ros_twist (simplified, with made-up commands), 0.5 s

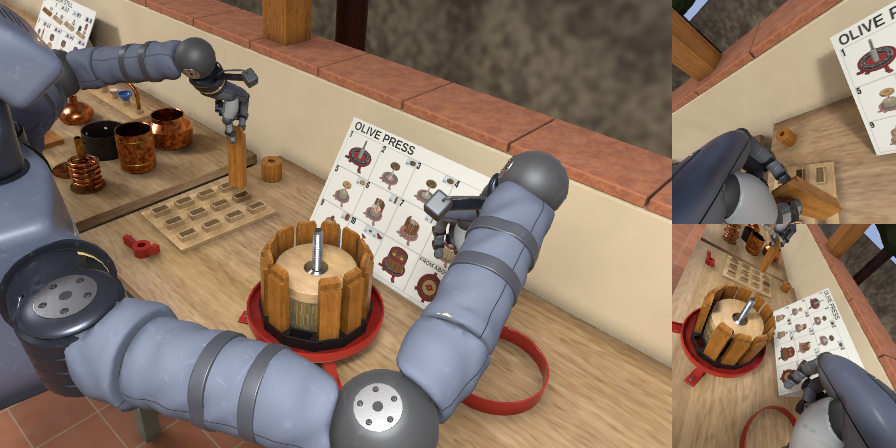R 540 -309 322, 0 0 -100, 34 94 0, 49, tips 15 3 125, 15 90 125, 6 44 75, -10 40 66, -22 39 60. L 533 320 273, 1 1 -100, -84 -55 -1, 6, tips 15 -30 124, 16 -58 125, 7 -45 63, -10 -42 56, -22 -41 51. Base. Camera 4 -737 833, 50 66 -56, 81 -58 4

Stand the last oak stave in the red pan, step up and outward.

right_twist: {linear: {x: 0.000, y: 0.000, z: 0.000}, angular: {x: 0.00, y: 0.00, z: 0.00}}
right_gripper: {position: 0.049}
right_thumb: {thumb_x: 0.000, thumb_y: 0.000, thumb_z: 0.000}
right_index: {index_x: 0.000, index_y: 0.000, index_z: 0.000}
right_middle: {middle_x: 0.000, middle_y: 0.000, middle_z: 0.000}
right_ring: {ring_x: 0.000, ring_y: 0.000, ring_z: 0.000}
right_little: {little_x: 0.000, little_y: 0.000, little_z: 0.000}
left_twist: {linear: {x: -0.086, y: -0.274, z: 0.092}, angular: {x: 0.01, y: -0.01, z: -1.38}}
left_gripper: {position: 0.000}
left_thumb: {thumb_x: 0.000, thumb_y: 0.000, thumb_z: 0.000}
left_index: {index_x: 0.000, index_y: 0.000, index_z: 0.000}
left_middle: {middle_x: 0.000, middle_y: 0.000, middle_z: 0.000}
left_ring: {ring_x: 0.001, ring_y: -0.003, ring_z: -0.001}
left_little: {little_x: 0.000, little_y: 0.000, little_z: 0.000}
cmd_vel: {linear: {x: 0.000, y: 0.000}, angular: {z: 0.000}}
